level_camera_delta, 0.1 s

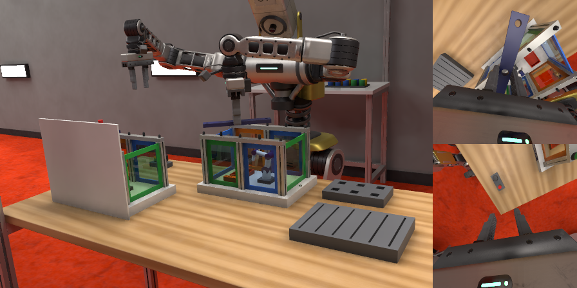R -297 161 1642, 0 100 0, -76 0 -65, 39. L 42 236 1227, 1 100 0, -2 0 100, 25. Base. Camera 477, -2 24 97, 100 7 0

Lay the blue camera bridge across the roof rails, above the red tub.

R500500500 L501495533500469500475 B500500500
